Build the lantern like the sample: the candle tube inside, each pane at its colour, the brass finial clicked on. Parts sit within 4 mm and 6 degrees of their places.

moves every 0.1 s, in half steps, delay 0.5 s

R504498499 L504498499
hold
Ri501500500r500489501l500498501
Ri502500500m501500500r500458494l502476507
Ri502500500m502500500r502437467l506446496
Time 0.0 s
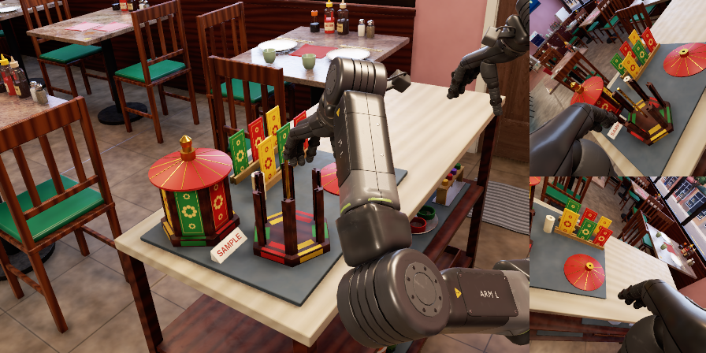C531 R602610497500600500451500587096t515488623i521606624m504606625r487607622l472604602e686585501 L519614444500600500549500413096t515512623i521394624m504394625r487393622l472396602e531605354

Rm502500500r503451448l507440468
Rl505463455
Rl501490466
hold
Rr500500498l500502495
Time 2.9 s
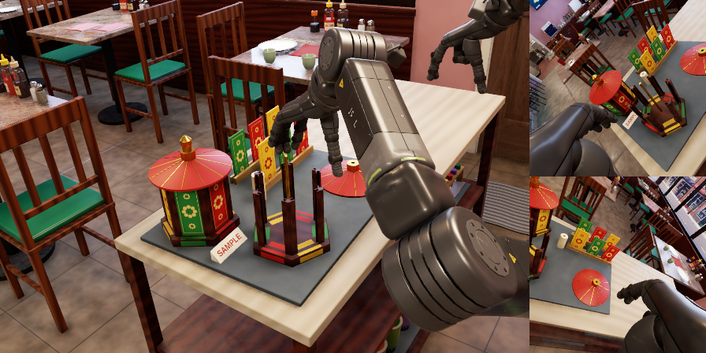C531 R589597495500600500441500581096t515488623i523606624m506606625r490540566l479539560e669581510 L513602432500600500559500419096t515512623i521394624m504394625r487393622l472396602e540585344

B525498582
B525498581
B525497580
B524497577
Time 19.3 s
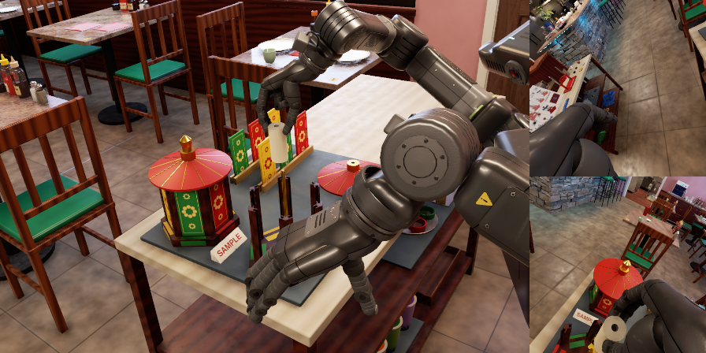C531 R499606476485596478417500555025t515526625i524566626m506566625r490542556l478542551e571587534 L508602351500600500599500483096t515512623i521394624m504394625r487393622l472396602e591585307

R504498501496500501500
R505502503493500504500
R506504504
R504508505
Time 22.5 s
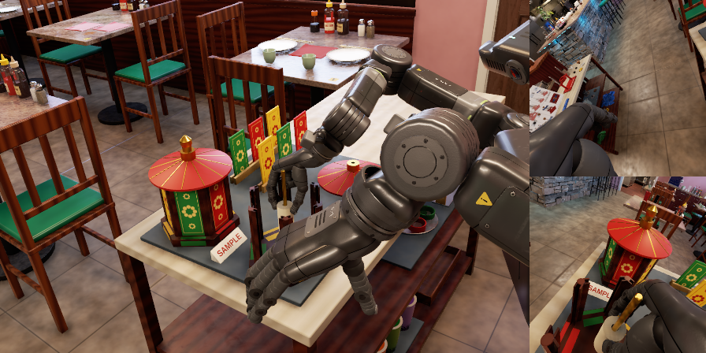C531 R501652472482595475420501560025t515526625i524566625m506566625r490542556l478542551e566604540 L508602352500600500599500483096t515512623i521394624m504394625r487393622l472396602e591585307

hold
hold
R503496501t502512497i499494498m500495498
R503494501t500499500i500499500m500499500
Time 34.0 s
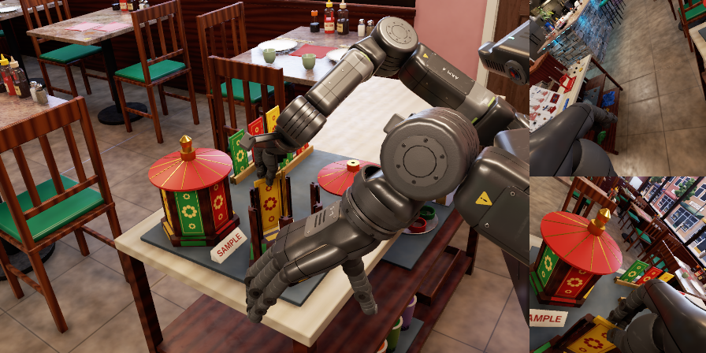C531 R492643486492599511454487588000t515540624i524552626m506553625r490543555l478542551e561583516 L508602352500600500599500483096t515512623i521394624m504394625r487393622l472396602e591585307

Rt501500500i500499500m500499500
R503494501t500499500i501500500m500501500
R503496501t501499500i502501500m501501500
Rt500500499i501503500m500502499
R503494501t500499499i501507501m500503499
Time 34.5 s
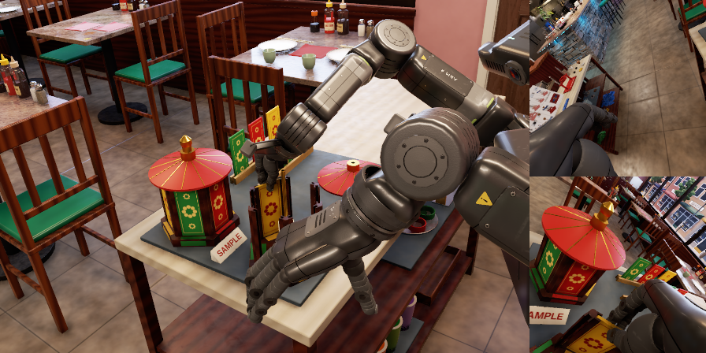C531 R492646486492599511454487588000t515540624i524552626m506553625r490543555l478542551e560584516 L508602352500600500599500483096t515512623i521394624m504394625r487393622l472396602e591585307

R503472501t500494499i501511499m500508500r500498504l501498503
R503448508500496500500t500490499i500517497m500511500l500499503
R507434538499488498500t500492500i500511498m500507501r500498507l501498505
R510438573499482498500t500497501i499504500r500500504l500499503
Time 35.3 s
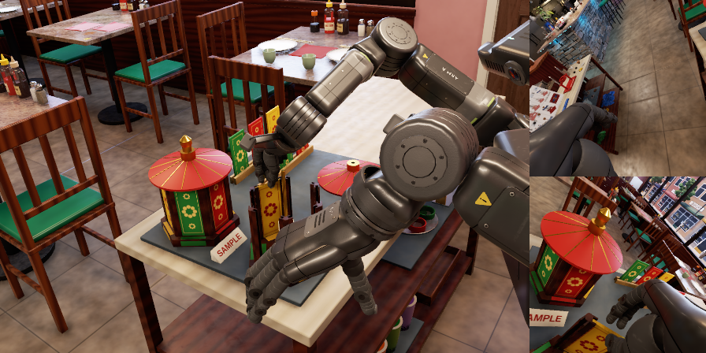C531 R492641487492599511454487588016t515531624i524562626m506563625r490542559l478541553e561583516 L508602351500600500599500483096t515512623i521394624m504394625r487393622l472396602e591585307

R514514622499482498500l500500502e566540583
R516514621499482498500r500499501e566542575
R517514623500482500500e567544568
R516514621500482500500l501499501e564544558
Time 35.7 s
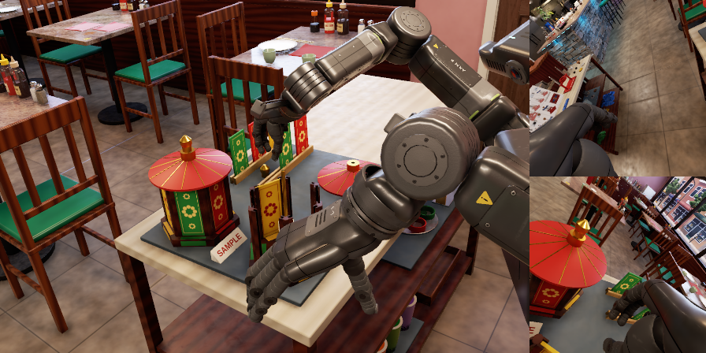C531 R494633503492599508442489581023t515528625i523566626m506566626r490541564l478540556e573582531 L508602352500600500599500483096t515512623i521394624m504394625r487393622l472396602e591585307

R514514622499482498500
R513514620499482498500
R514516616499482498500
R513518607500484500500
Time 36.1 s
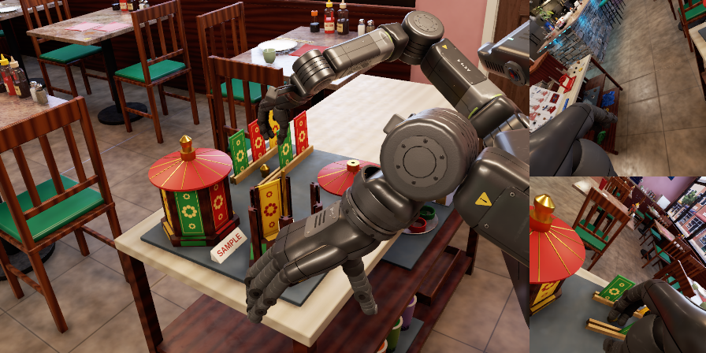C531 R497636527493600507432490573023t515528625i524566626m506566626r490541566l478540559e585589547 L508602352500600500599500483096t515512623i521394624m504394625r487393622l472396602e591586307

R510522585500486500500e532528519
R509524563500490500500
R505516534
hold
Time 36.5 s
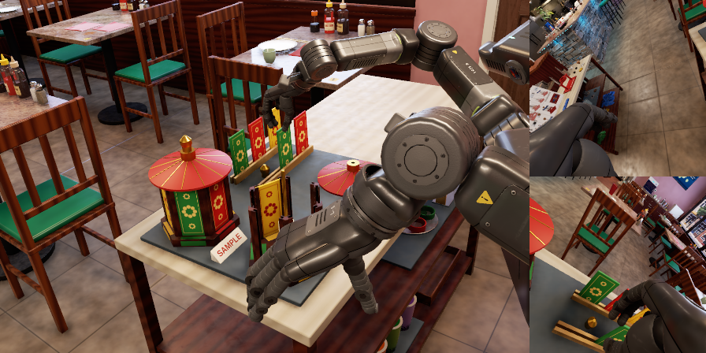C531 R500639550494600505424492564023t515528625i524566626m506566626r490540566l479539560e597598557 L508602352500600500599500483096t515512623i521394624m504394625r487393622l472396602e591585307

R500498500
hold
hold
hold
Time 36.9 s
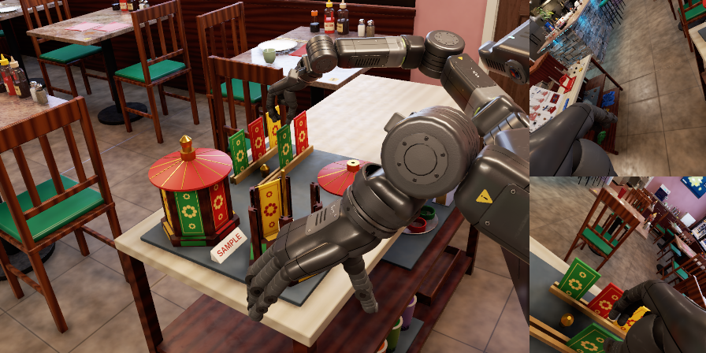C531 R502643568494600504418492556023t515528625i524566626m506566626r490540566l479539560e604605561 L508601352500600500599500483096t515512623i521394624m504394625r487393622l472396602e591585307

hold
R499498496
hold
hold
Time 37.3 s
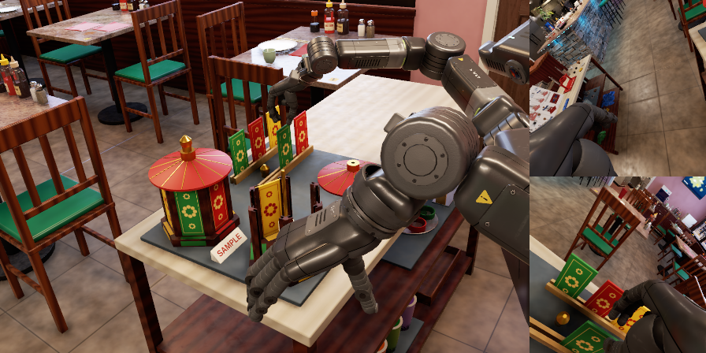C531 R502645570494600504417492556023t515528625i524566626m506566626r490540566l479539560e604606562 L508602352500600500599500483096t515512623i521394624m504394625r487393622l472396602e591585307

hold
R502510499t500504500i500496500m501497500
R501524497t500506500i500494500m501494500e500522506
R501534497t500506500i500494500
R502532499t500506500i500494500m500494500
R502520499t500506500i500494500m500494500
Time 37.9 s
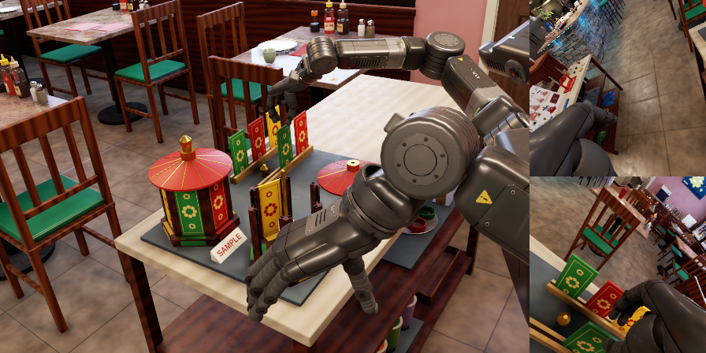C531 R502645569494600504417492556023t515528625i524566626m506566626r490540566l479539560e604606562 L508602352500600500599500483096t515512623i521394624m504394625r487393622l472396602e591585307

Rt500506500i500494500m500494500
Rt500506499i500493499m500494499
Rt501509497i499495498m499495498
Rt504528487i497487494m498488493r500500498l500501498
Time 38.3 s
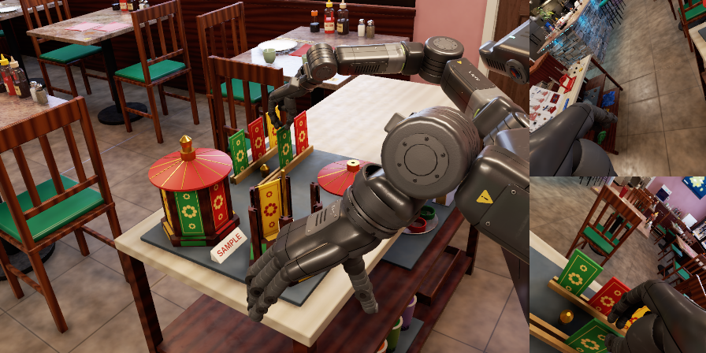C531 R502649569494600504417492556011t515534625i524560626m507560626r490540566l479539560e604609563 L508602352500600500599500483096t515512623i521394624m504394625r487393622l472396602e591585307

R500494500t507542474i495480489m498481487r500500497l501500497
R500474500t508545470i494477487m498478485l501500497
R501448496i494476487r500500497l501500497
R499430477501496502500m498477485r500500497
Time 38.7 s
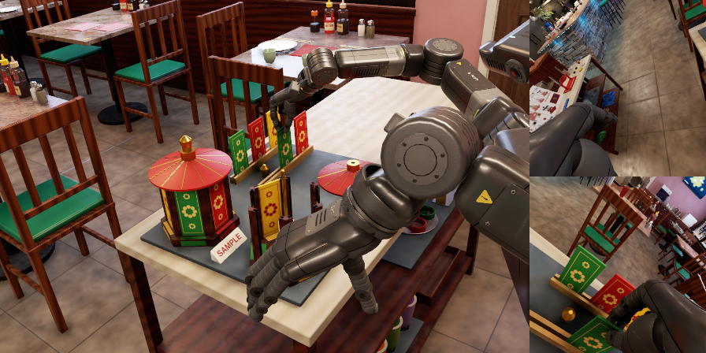C531 R502651569494600504417492556001t515538625i524554626m507554626r490540566l479539560e604610563 L508602352500600500599500483096t515512623i521394624m504394625r487393622l472396602e591585307

R495426453500492500500t507543471l500500498
R489428424501486502500r500500497l500500498e482462483
R484432404501482502500
R483436394501480502500r499501497l500501498
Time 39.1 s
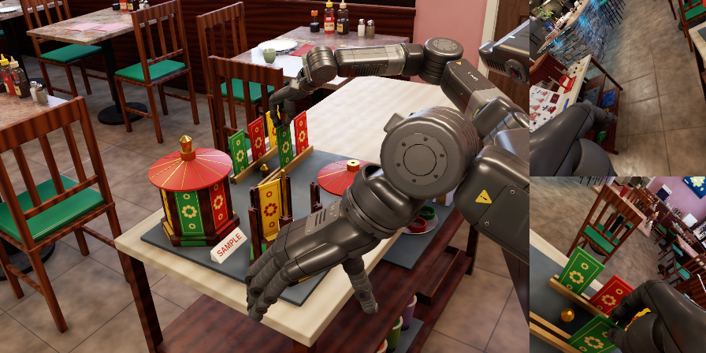C531 R502649569494600504418492556000t515541624i523554625m506554625r491540563l479539557e604609563 L508602352500600500599500483096t515512623i521394624m504394625r487393622l472396602e591585307

R482438392501480502500
R484438391501480502500e469458470
R484440391501480502500r500501499l500501499e468456467
R485438393499480503500e466456463
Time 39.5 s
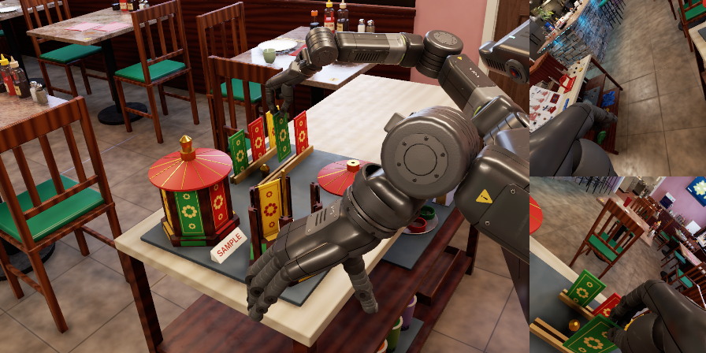C531 R500635559492600504414491551000t515541624i524554625m507554625r491540560l479539554e601604561 L508602352500600500599500483096t515512623i521394624m504394625r487393622l472396602e591585307

R482438392499480503500e463460460
R482440392499480503500r500501499l500501499e462460456
R484446391501480502500e459462453
R483454388501480502500e460464450
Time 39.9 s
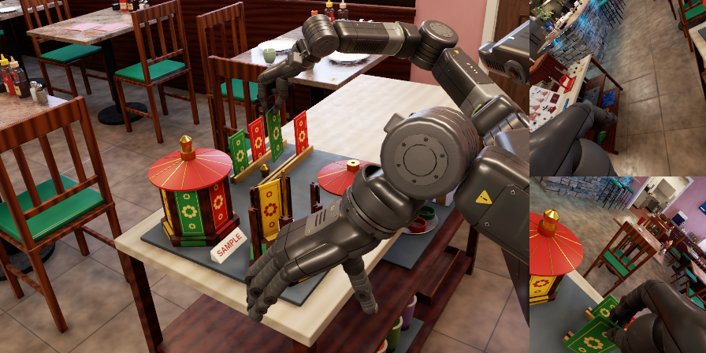C531 R496624538491599504408490538000t515541624i524554625m507554625r490541558l479540552e596597556 L508602352500600500599500483096t515512623i521394624m504394625r487393622l472396602e591585307

R482464384501480502500e457470447
R481476382499480503500e456474445
R483484381499480503500e458478445
R483494388501482502500e460482446
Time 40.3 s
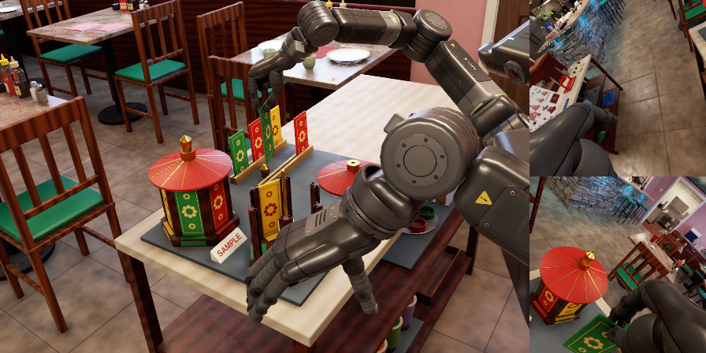C531 R492612517489599502404489526000t515541624i524554625m507554625r490542556l478542551e589589548 L508602352500600500599500483096t515512623i521394624m504394625r487393622l472396602e591586307

R485500393501482502500e459488446
R487510412499486503500e467496458
R491516436499488503500e475500470
R497514465
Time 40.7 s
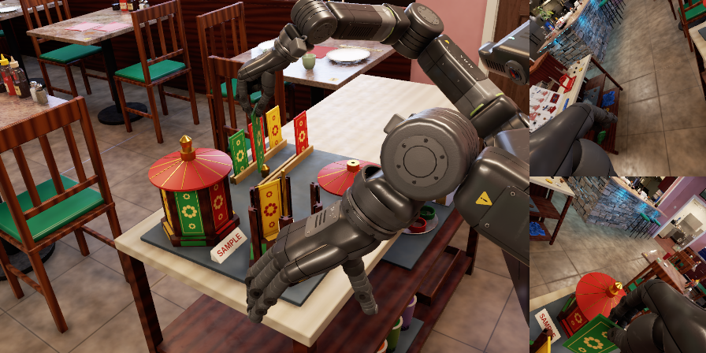C531 R487606494488599501402488513000t515541624i524554625m507554625r490542556l478542551e580582538 L508602352500600500599500483096t515512623i521394624m504394625r487393622l472396602e591585307

hold
hold
hold
hold
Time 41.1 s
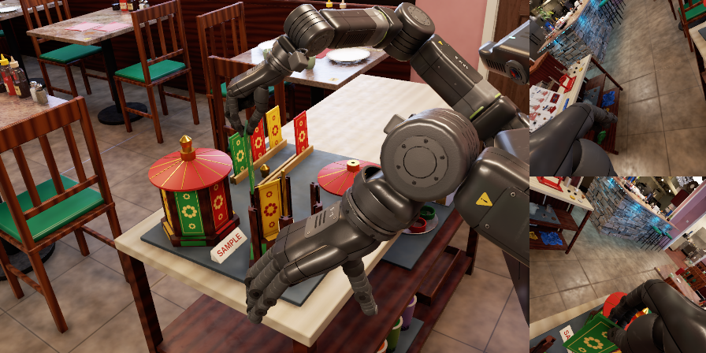C531 R484607476487599500401487503000t515541624i524554625m507554625r490542556l478542551e572579528 L508602351500600500599500483096t515512623i521394624m504394625r487393622l472396602e591585307

hold
hold
R502498506
hold
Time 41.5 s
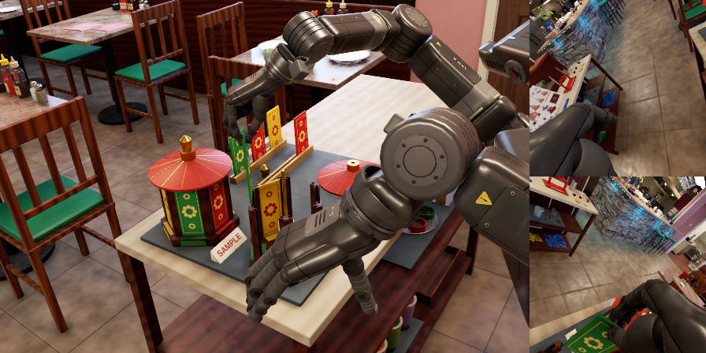C531 R483609471486599500401486500000t515541624i524554625m507554625r490542556l478542551e570580526 L508602352500600500599500483096t515512623i521394624m504394625r487393622l472396602e591585307

hold
hold
hold
R504498501499502503500
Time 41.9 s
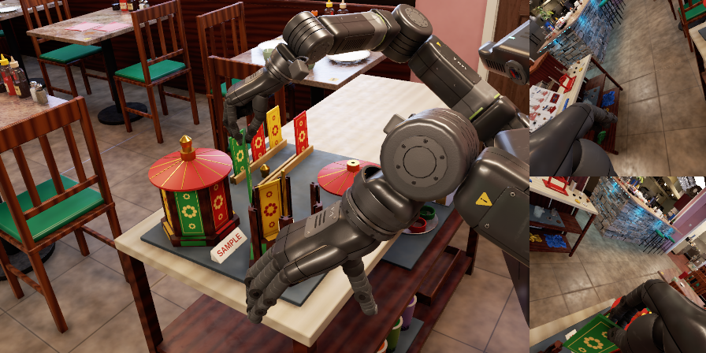C531 R483609471486599500401486500000t515541624i524554625m507554625r490542556l478542551e570580526 L508602351500600500599500483096t515512623i521394624m504394625r487393622l472396602e591585307

R506500500
R507504502
R505510503
R503516501
R503518501
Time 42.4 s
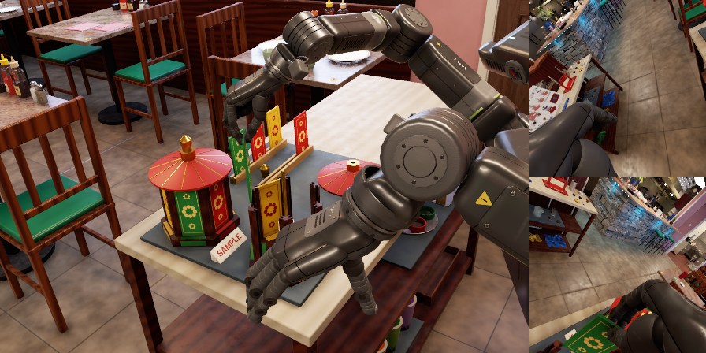C531 R483609472486599500401486500000t515541624i524554625m507554625r490542556l478542551e571580526 L508602352500600500599500483096t515512623i521394624m504394625r487393622l472396602e591585307

R503512501t506543472i494475486r499501500
hold
hold
hold
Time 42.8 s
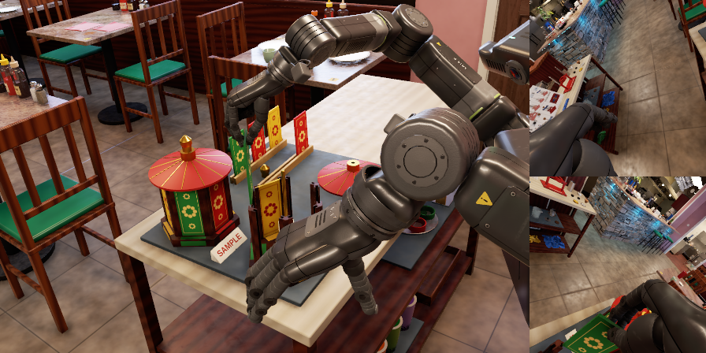C531 R484610471485599499401485501000t515541624i524554625m507554625r490542556l478542551e571580527 L508602352500600500599500483096t515512623i521394624m504394625r487393622l472396602e591585307

R503530501
R503564501
R501596502e491528518
R501600504e491528516
R503604501e486532513
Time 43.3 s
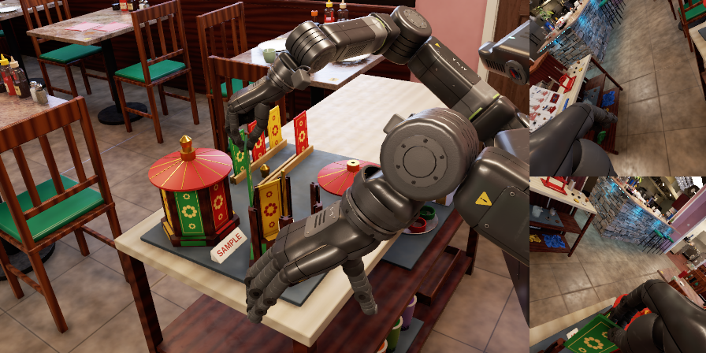C531 R484613471485599499401485501000t515541624i523554625m507554625r489543556l478542551e571581528 L508602352500600500599500483096t515512623i521394624m504394625r487393622l472396602e591585307

R503598501e483536512
R503578501e485528507
R503554503
R503524501
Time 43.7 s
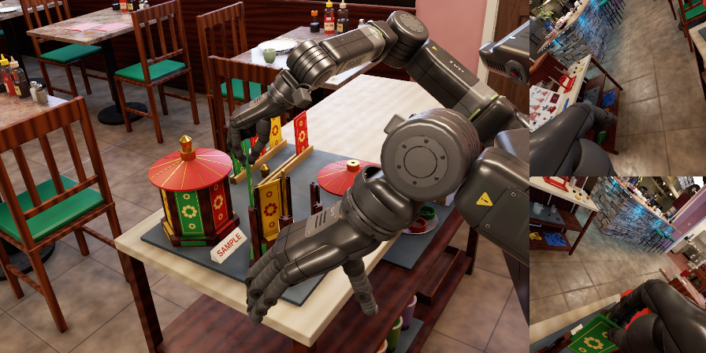C531 R484621471485599499401485501000t515541624i523554625m507554625r489543556l478542551e569584530 L508602351500600500599500483096t515512623i521394624m504394625r487393622l472396602e591585307

hold
R503498501
hold
hold
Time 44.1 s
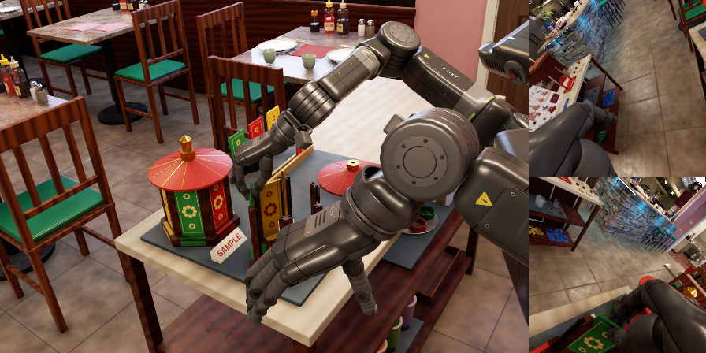C531 R484642471485599499401485501000t515541624i523554625m507554625r489543556l478542551e567591532 L508602352500600500599500483096t515512623i521394624m504394625r487393622l472396602e591586307

Rt503524489i497487494m499488493
R503494503t499500500i500499500m500499500
Rt500499500i500501500m499501500
Rt500499500i500502500m499501500
Rt500499499i500502499m500502499
R503494501t500499499i500502499m500502499
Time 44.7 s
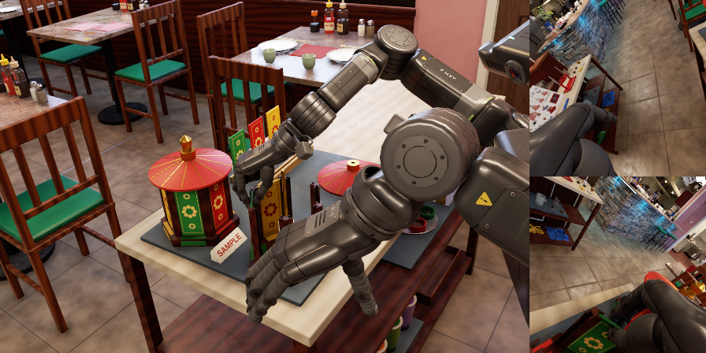C531 R484646471485599499401485501000t515541624i523554625m507554625r489543556l478542551e566592532 L508602352500600500599500483096t515512623i521394624m504394625r487393622l472396602e591585307

R503472501500502500500t500492499i500508500m500508499r500499502l500499503
R504448507500504500500t500490500i500510500m500509500r500498506
R510432537500510500500t500492501i500506501r500500505l501498506
R519434569499516498500i500502500r500500503l501499503e544478529
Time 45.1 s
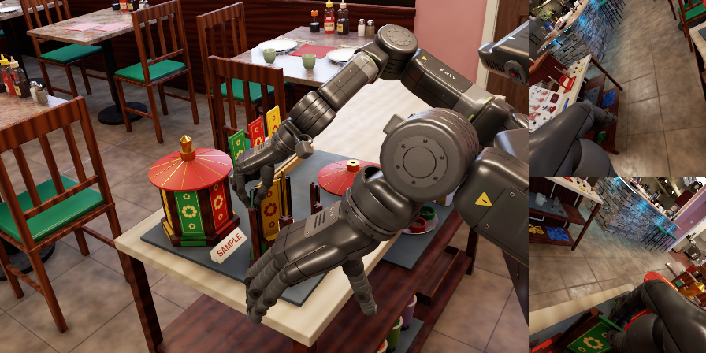C531 R484646471485599499401485501003t515538624i523556626m507556626r489543556l478542551e566592533 L508602351500600500599500483096t515512623i521394624m504394625r487393622l472396602e591585307

R525456599499518498500r500500502l500500503e554490547
R530484614499518498500r500500502l500500502e557506557
R532504620499516498500r500500502e560520564
R530508621499516498500r500500502e559526560
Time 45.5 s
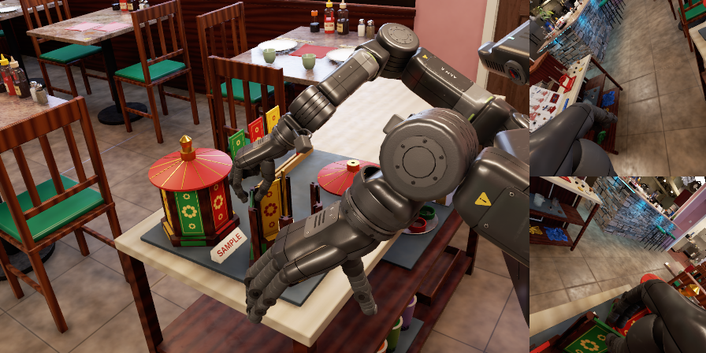C531 R484643471485599499401485502012t515534623i523561625m507561625r490542558l478541552e567590532 L508602352500600500599500483096t515512623i521394624m504394625r487393622l472396602e591585307

R530508621499516498500l501500501e559528556
R530508621499516498500r500499501e560532552
R532510618501516497500e560530545
R532510618501516497500r500499501l500499501
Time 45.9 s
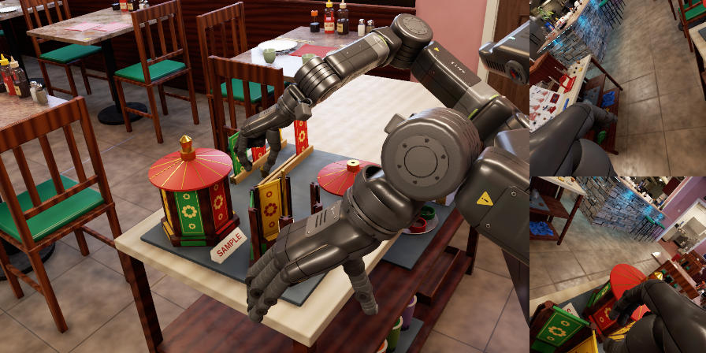C531 R488632488486599501402486513023t515528624i523565625m507566625r490541563l478540557e577588540 L508602352500600500599500483096t515512623i521394624m504394625r487393622l472396602e591585307

R532508618499516498500
R532508618499516498500
R530510621499516498500e552534529
R530510621501516497500e546530523
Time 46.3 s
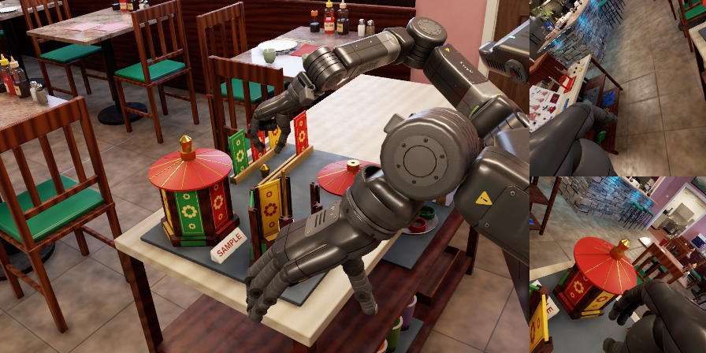C531 R494634511487599501404487524023t515528624i523565625m507566625r490541565l479540559e589594552 L508602352500600500599500483096t515512623i521394624m504394625r487393622l472396602e591585307

R530508619501516497500e542530519
R530508619501516497500e537532517
R530508619499516498500e534528514
R529510617499516498500e531524511
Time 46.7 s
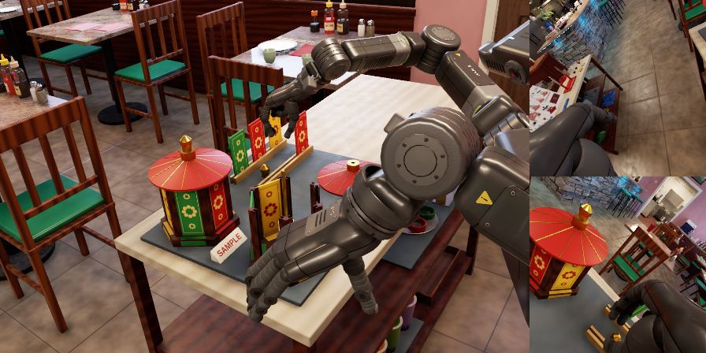C531 R500636534489599502406489534023t515528624i523565625m507566625r490540566l478539560e600601559 L508602352500600500599500483096t515512623i521394624m504394625r487393622l472396602e591586307

R530510612499516498500e524522509
R527514605501514497500e519518506
R523518585501512497500
R517522562502508499500
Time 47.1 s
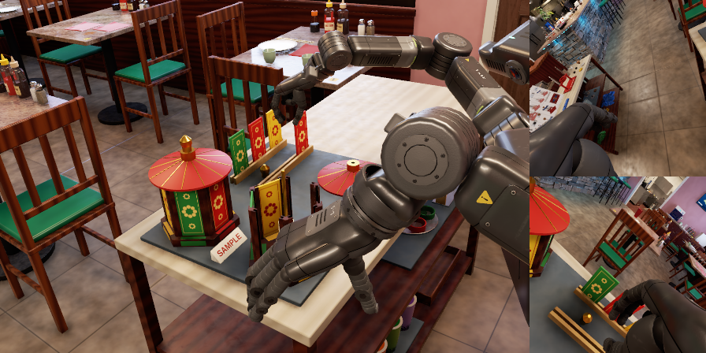C531 R506639558491600503410490543023t515528624i523565625m507566625r490540566l478539560e609608563 L508602352500600500599500483096t515512623i521394624m504394625r487393622l472396602e591585307

R509516533
hold
R500498500
hold
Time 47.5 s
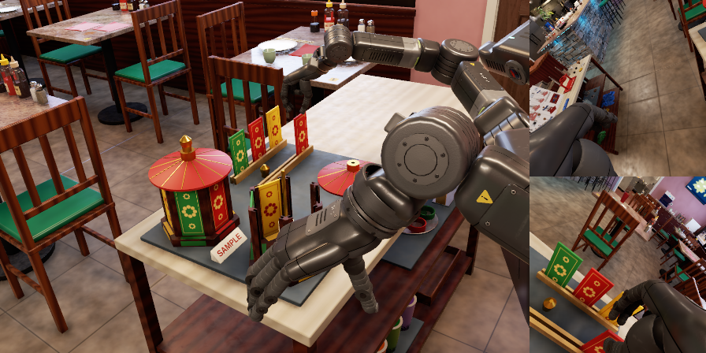C531 R512641580493600503415492553023t515528624i523565625m507566625r490540566l478539560e614612565 L508601352500600500599500483096t515512623i521394624m504394625r487393622l472396602e591585307

hold
hold
hold
R499498496
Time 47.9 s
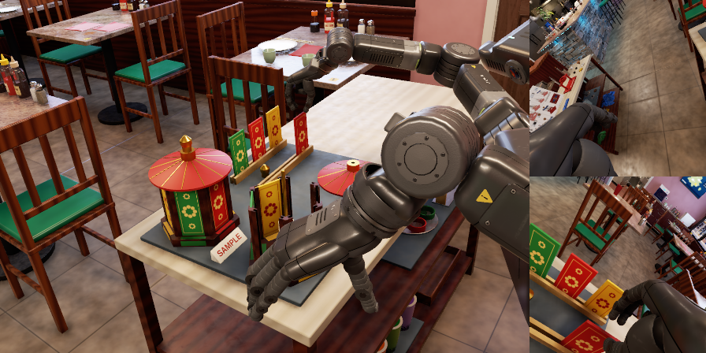C531 R515645589493600504417492555023t515528624i523565625m507566625r490540566l478539560e615614566 L508601352500600500599500483096t515512623i521394624m504394625r487393622l472396602e591585307

hold
hold
R501498497
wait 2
R501510497500502500500t500506500i500496500m499495500
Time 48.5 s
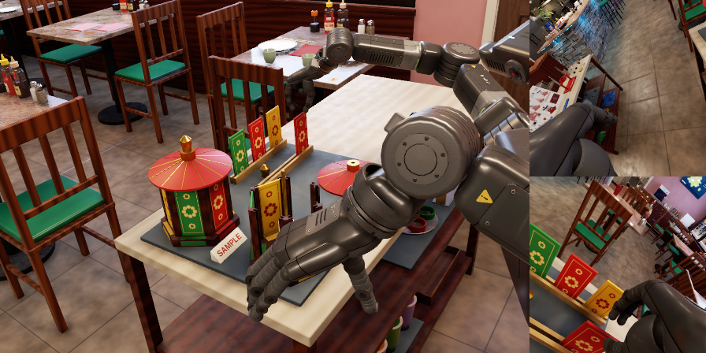C531 R515644588493600504417492555023t515528624i523565625m507566625r490540566l478539560e615614566 L508602352500600500599500483096t515512623i521394624m504394625r487393622l472396602e591585307

R501524496499502498500
R499534498t500505500i500496500m500495500
R499532498t500505500i500496500m500495500
R500520500t500505500i500496500m500496500
R501508497t500505500i500495500m500495500
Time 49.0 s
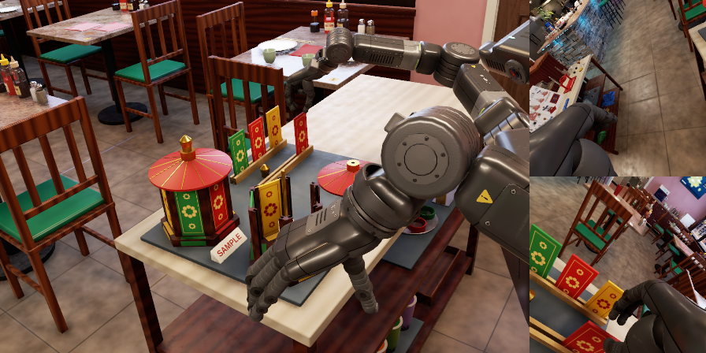C531 R514645588493600504417492555022t515528624i523565625m507566625r490540566l478539560e615614565 L508602352500600500599500483096t515512623i521394624m504394625r487393622l472396602e591585307

Rt500505500i500495500m500495500
Rt500505500i500495500m500495500
Rt500500499m500501500
R502494499t502520492i498492496m499492495r500500499l501500499
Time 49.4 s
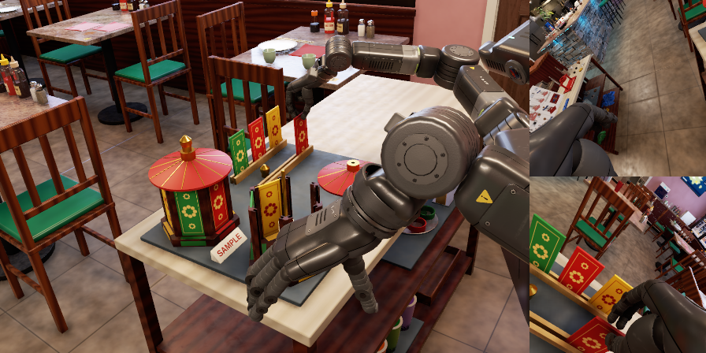C531 R514651588494600504418493556009t515535625i523559625m506559625r490540566l478539560e615615566 L508602352500600500599500483096t515512623i521394624m504394625r487393622l472396602e591585307

R500476500t505537480i496484492m499484490r500500497l501500497
R500452500500498500500t508547470i495478488m498478486
R500432494501490502500i495477488m500478486r500500497l501500497
R501426485501480502500t509544471r500500497l501501497e501480496
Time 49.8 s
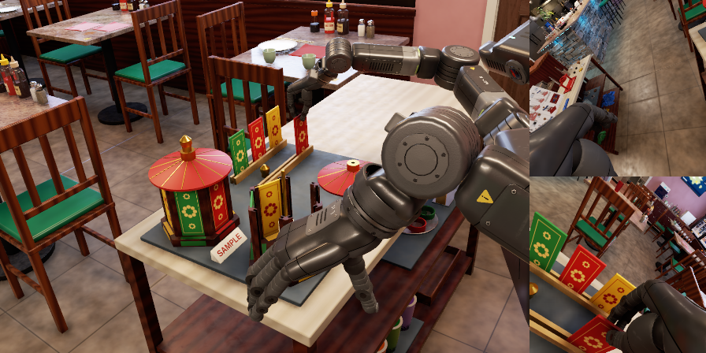C531 R514651587494600504418493556002t515538625i524555626m506555626r490540566l478539560e615616566 L508601352500600500599500483096t515512623i521394624m504394625r487393622l472396602e591585307

R502428468499472503500e501478496
R500434449498464501500t507543471r500500497l500500498
R497444429500462500500l500500498
R496452415501460502500r500501497l500500498
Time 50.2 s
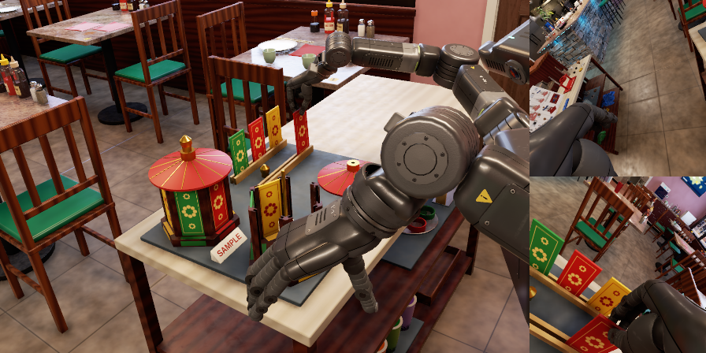C531 R514646588494600504417493555000t514541624i523554625m505554625r490540563l479539557e615615566 L508602352500600500599500483096t515512623i521394624m504394625r487393622l472396602e591585307

R497460404499460503500
R498464401499460503500
R498464399499460503500r500501499l500501499e492480494
R498464399499460503500
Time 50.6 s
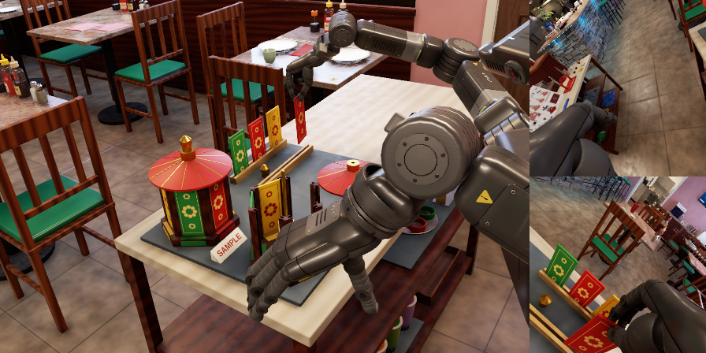C531 R514633581492600502408492538000t515542624i524554625m506555625r490540560l479540554e615611565 L508602352500600500599500483096t515512623i521394624m504394625r487393622l472396602e591586307

R498462399499460503500
R498466399498460501500i494477487r500501499l500501499
R496466400498460501500
R496466400498460501500
